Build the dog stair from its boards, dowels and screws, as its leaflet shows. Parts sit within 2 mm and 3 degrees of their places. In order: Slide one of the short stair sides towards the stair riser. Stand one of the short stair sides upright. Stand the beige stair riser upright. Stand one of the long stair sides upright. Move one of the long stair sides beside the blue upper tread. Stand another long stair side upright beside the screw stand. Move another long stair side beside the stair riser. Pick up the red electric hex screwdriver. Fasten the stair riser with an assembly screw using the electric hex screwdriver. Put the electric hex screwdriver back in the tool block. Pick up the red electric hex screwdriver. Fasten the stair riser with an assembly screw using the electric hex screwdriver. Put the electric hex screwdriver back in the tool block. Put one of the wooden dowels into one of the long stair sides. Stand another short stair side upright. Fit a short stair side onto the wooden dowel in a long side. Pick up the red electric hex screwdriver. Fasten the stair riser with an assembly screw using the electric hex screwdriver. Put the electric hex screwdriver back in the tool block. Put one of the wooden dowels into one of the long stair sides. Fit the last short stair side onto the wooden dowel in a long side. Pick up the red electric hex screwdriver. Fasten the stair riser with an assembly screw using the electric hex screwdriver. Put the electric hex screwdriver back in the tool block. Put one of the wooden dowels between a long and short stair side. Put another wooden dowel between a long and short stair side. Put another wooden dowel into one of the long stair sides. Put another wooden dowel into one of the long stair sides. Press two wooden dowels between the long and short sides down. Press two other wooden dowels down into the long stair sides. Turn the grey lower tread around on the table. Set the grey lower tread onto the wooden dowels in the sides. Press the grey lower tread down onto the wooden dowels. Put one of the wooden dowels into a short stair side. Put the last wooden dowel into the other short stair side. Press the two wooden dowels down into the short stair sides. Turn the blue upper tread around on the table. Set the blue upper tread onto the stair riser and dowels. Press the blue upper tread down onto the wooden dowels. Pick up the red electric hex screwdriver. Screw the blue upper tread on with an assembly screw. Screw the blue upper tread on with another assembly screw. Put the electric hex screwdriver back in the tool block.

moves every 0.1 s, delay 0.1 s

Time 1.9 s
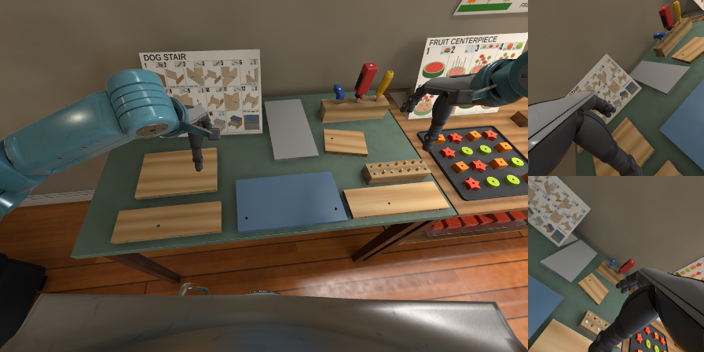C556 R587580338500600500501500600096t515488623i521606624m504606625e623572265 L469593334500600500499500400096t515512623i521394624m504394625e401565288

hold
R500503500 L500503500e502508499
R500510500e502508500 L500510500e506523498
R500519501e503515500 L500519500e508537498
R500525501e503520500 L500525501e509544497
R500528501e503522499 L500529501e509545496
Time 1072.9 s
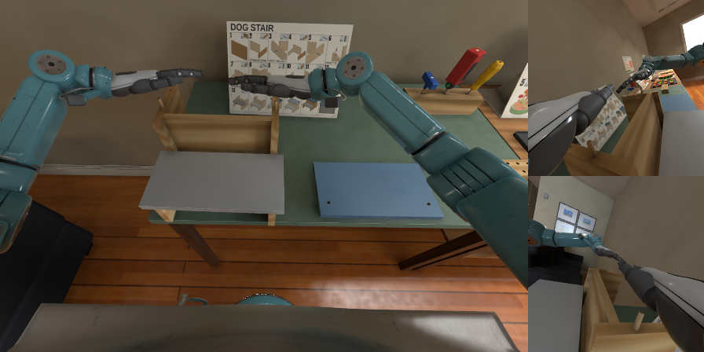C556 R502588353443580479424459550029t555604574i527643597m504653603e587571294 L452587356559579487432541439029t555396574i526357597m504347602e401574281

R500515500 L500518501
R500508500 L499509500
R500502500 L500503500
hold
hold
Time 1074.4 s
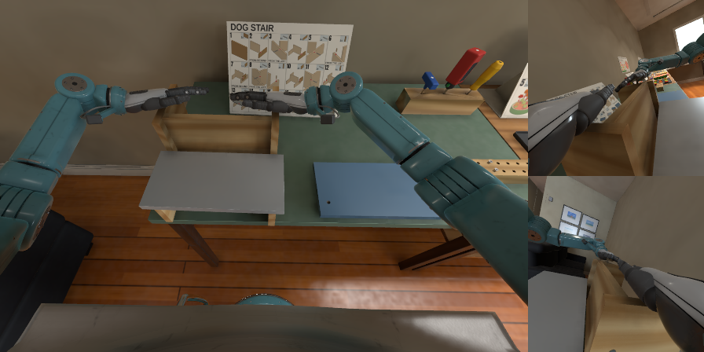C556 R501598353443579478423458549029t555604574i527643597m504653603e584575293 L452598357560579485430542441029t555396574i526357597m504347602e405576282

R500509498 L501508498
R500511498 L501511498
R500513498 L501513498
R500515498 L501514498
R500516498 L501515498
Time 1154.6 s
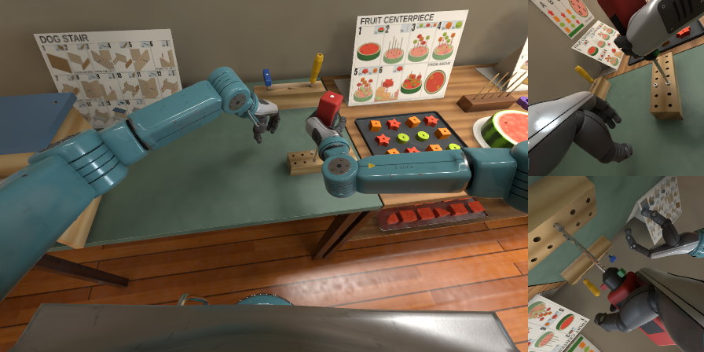C556 R551594364560503580420504560000t526522626i520540605m505534594e605560291 L506613364500600500439500421040t515481624i521426625m504425625e434567300

R500500500
R500499500
R500497500
R500494500
R500490500
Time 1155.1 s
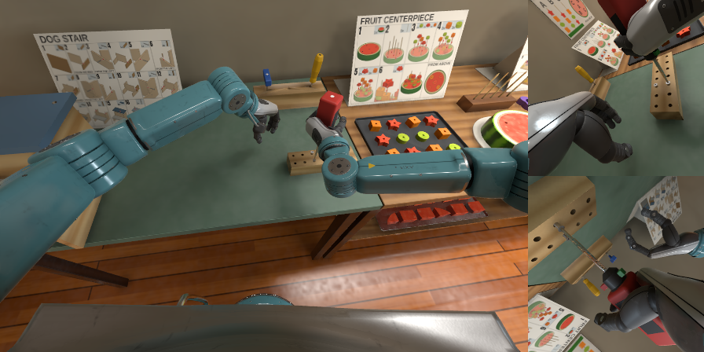C556 R551593363560503580420505560000t527522626i520540605m505534594e605560291 L506613364500600500439500421040t515481624i521426625m504425625e433567300

R500488500
R500486500
R500483500
R501481500
R500481500
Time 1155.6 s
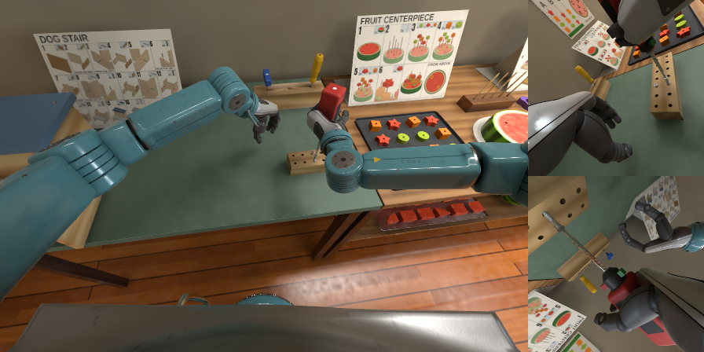C556 R551587363560503580420504560000t527522626i520540605m505534594e606557291 L506613364500600500439500421040t515481624i521426625m504425625e433567300

R500481500
R500482500e502489502
R500486500e501490502
R500490500
hold
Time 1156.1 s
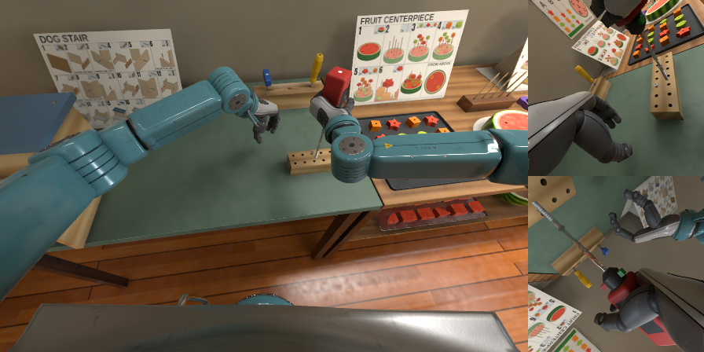C556 R551579363560503580420504560000t527522626i520540605m505534594e608553292 L506613364500600500439500421040t515481624i521426625m504425625e433567300

hold
hold
R506491502500501500500 L489491496500497500500
R513481504500502500500 L478482492500493500500
R519473506500502500500 L468475488500490500500e466492495
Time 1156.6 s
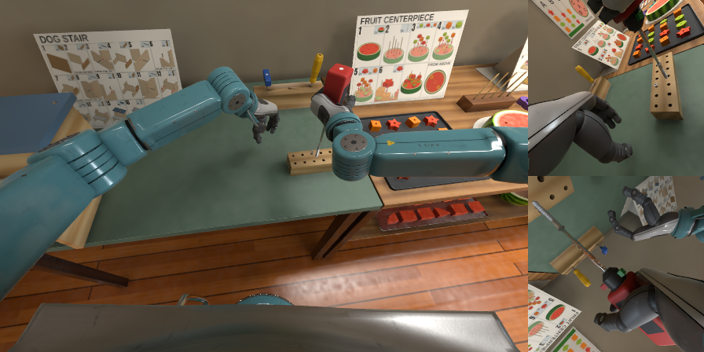C556 R552577364560502580420505560000t527522626i520540605m505534594e608552291 L504612363500600500440500420040t515481624i521426625m504425625e432567300

R522470506499502501500 L463472486499489500500
R525467508499503501500 L460468485499488500500
R526464508500503500500e515478490 L459467484499487500500
R527464508500504500500e514477490 L457467484500486500500
R527463508500504500500e513479489 L457466484499487500500
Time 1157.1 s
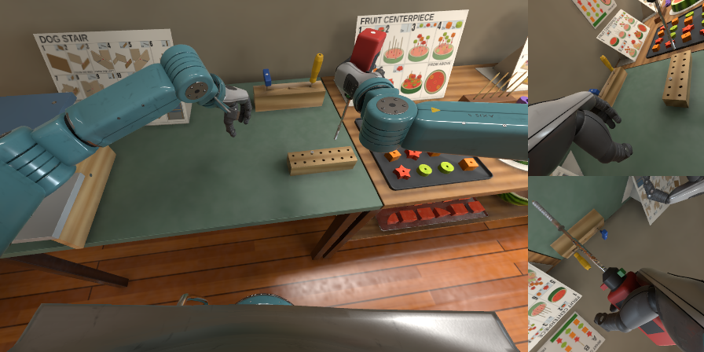C556 R564561367564502577423505564000t527522626i520540605m505534594e616542287 L486597356500600500457500410040t515481624i521426625m504425625e414562296

R527463509499503501500e512482488 L457466484499487500500
R527464509499503501500e511483488 L458466484499487500500
R526465508500503500500e511484488 L458467484499487500500
R524467507500503500500e508485490 L459467484499487500500
R522471507500503500500e506487492 L462470486499488501500
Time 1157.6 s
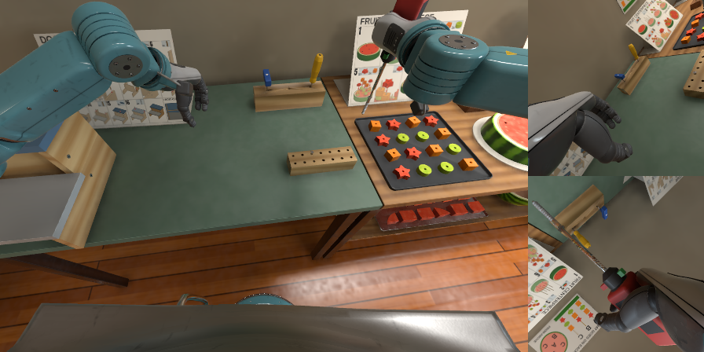C556 R578542372568503573427505568000t527522626i520540605m505534594e623533281 L464580348501600501480501402040t515481624i521426625m504425625e398555288

R519473506500502501500 L467473488500489501500
R516478505499502501500 L473479490499491500500
R513482504 L478483492499493500500
R507490502500501500500 L487490495
hold
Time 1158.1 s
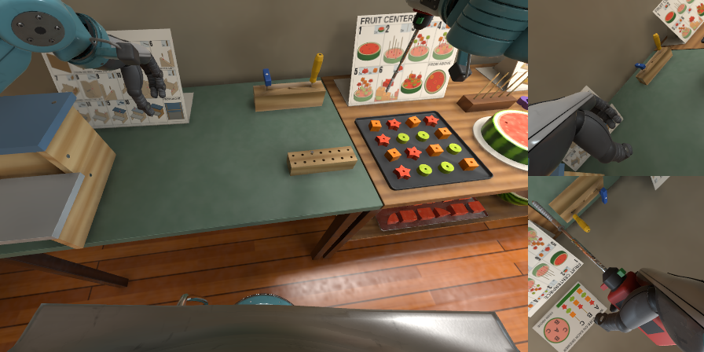C556 R588529375571503570430505571000t527522626i520540605m505534594e625527277 L447567342501600500499500400040t515481624i521426625m504425625e389547281

R500499500
hold
hold
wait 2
B500503501
B500509502
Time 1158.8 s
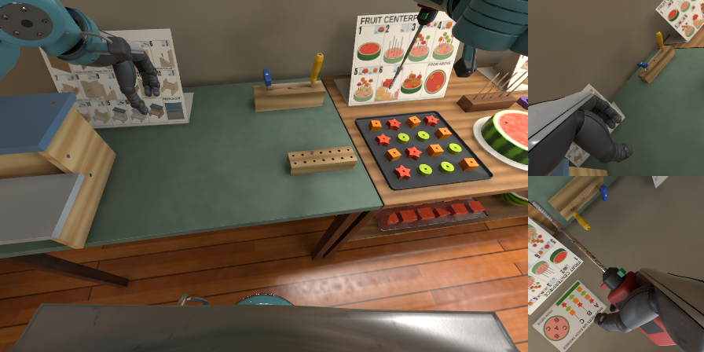C556 R588529375571502570430505571000t527522626i520540605m505534594e625527278 L447566341500600500499500400040t515481624i521426625m504425625e388547281

B501515503
B501522505
B501528507
B501534508
B501539509
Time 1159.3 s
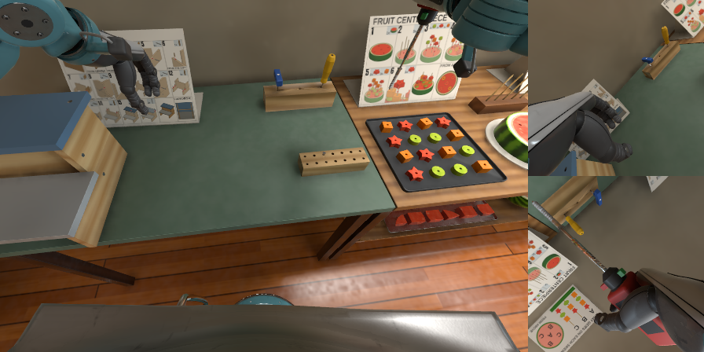C556 R588529375571503570430505571000t527522626i520540605m505534594e625528277 L447566341500600500499500400040t515481624i521426625m504425625e388547281

B501544511
B502549512
B502554513
B502558514
B501561514
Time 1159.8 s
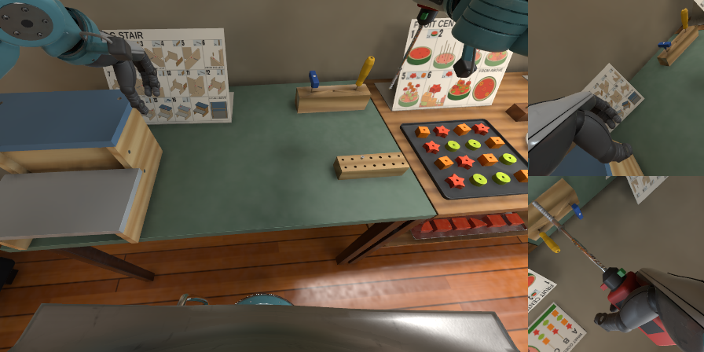C556 R588529375571503570430505571000t527522626i520540605m505534594e625528277 L447566341500600500499500400040t515481624i521426625m504425625e388547281

B501564515
B502567516
B502569517
B502571517
B502572517
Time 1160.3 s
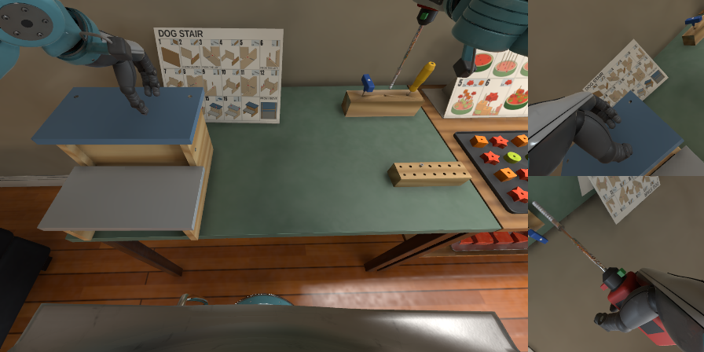C556 R588529375571502570430505571000t527522626i520540605m505534594e621527278 L447566341500600500499500400040t515481624i521426625m504425625e384547281

B502573517
B502573517
B501572517
B501571517
B502569517
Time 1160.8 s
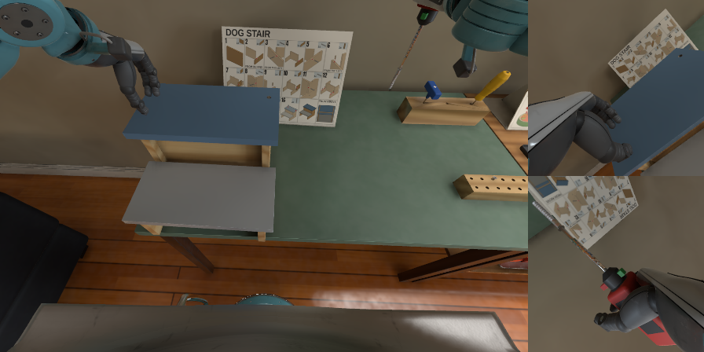C556 R588529375571502570430505571000t527522626i520540605m505534594e625527277 L447566341501600500499500400040t515481624i521426625m504425625e389547281

B502567516
B502564515
B502561515
B501557514
B501553513
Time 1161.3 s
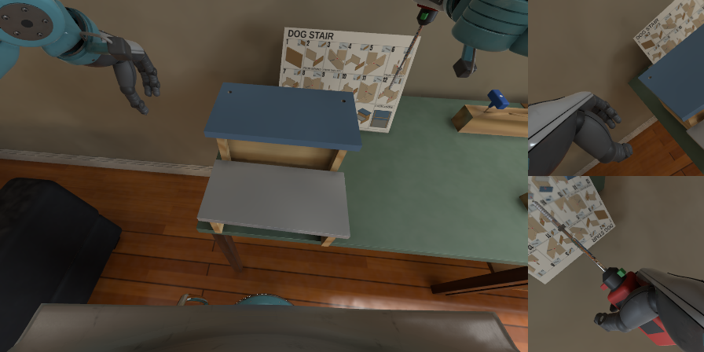C556 R588529375571502570430505571000t527522626i520540605m505534594e625528277 L447566341501600500499500400040t515481624i521426625m504425625e389547282

B502548511
B502543510
B501538509
B501533508
B501527507
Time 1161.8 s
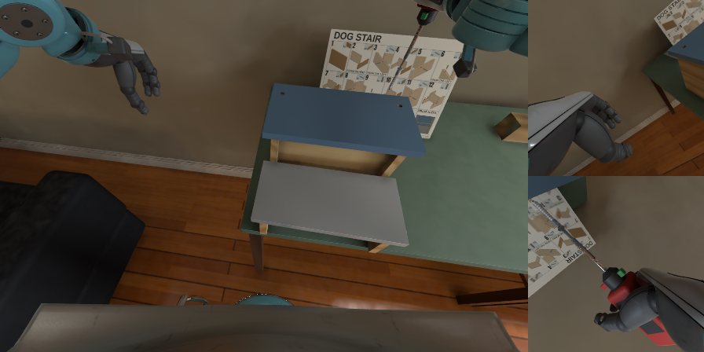C556 R588529375571502570430505571000t527522626i520540605m505534594e625527277 L447566341501600500499500400040t515481624i521426625m504425625e389547281

B501521505
B500515503
B500508502
hold
hold
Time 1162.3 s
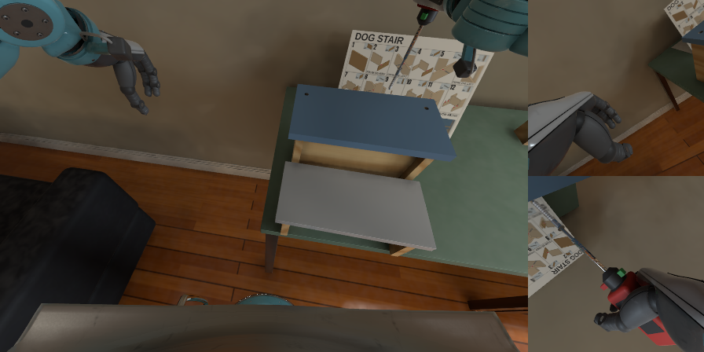C556 R588529375571502570430505571000t527522626i520540605m505534594e625527278 L447566341501600500499500400040t515481624i521426625m504425625e389547282

hold
hold
hold
R487496500500501500500 L510500508500504500500
R474493502500502500500 L522501518500509500500
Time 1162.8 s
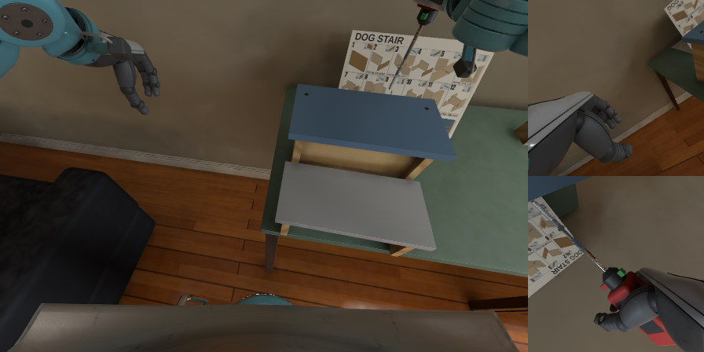C556 R588529375572502570430505571000t527522626i520540605m505534594e624527279 L447566342500600500498500400040t515481624i521426625m504425625e390547283

R461491503499503501500 L531502526500512500500
R456490503499505501500 L535502530500514500500
R453488502500505500500e460487532 L539501531501515500500
R452488502500505500500e458486529 L540501531501516500500
R451488503500504501500e456488526 L540501532501516500500
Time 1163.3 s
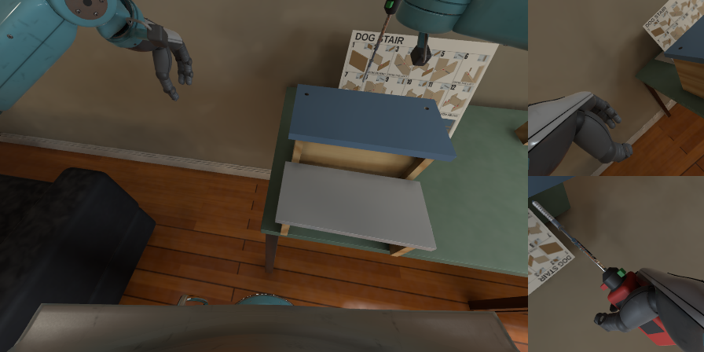C556 R570524376576502565435505575000t527522626i520540605m505534594e611524291 L462567354500600499478499403040t515481624i521426625m504425625e401548293

R451489503499504501500e453489523 L539501532501516500500
R453494502500504500500 L539501532501515499500
R457503501500504500500 L539501531501515499500
R472518501 L535502528501514500500
R488526501 L531501525501512500500
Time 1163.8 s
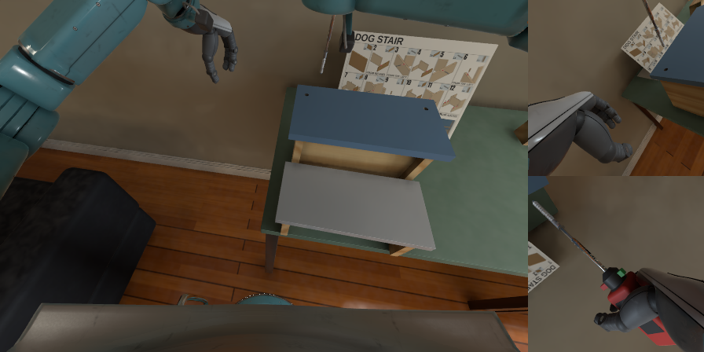C556 R545522377580502559441505580000t527522626i520540605m505534594e587520303 L482568371500600499451499413040t515481624i521426625m504425625e422546304

R498526500 L525500520501509500500
R500520499 L519500514501507500500
R499511500 L510500508
L503500503
R500499500
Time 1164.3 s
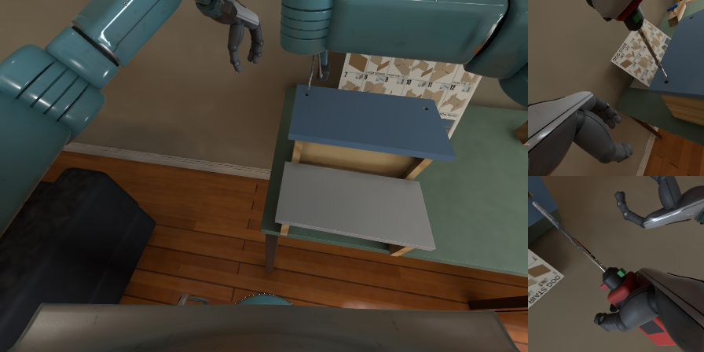C556 R542533377581502559441505581000t527522626i520540605m505534594e584526304 L494568380500600499439499421040t515481624i521426625m504425625e437541308

hold
hold
hold
hold
R501499499
hold
